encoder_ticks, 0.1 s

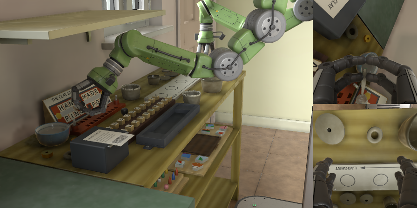R joints 9 -34 80 68 119 150 20, 423 -248 100, 0 0 -100, 0 100 0, 126, tips 18 -74 147, 18 74 147, -18 74 147, -18 -74 147. L joints 31 7 28 76 140 83 -15, 569 566 106, 42 56 -72, 60 42 68, 0, tips 18 7 130, 18 -6 130, -18 -10 130, -18 10 130. Torso joints 707. Base. Camera -60 1404 453, 39 -87 -31, -91 -40 -3
2145,1656,2961,2821,3397,3751,2274,126,18,-74,147,18,74,147,-18,74,147,-18,-74,147,2399,2129,2368,2913,3642,2991,1876,0,18,7,130,18,-6,130,-18,-10,130,-18,10,130,707,0,0,2048

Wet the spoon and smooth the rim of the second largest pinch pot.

2145,1656,2961,2821,3396,3752,2274,126,18,-74,147,18,74,147,-18,74,147,-18,-74,147,2438,2232,2317,2809,3680,2884,1839,0,18,7,129,18,-5,129,-18,-8,129,-18,7,129,707,0,0,2048
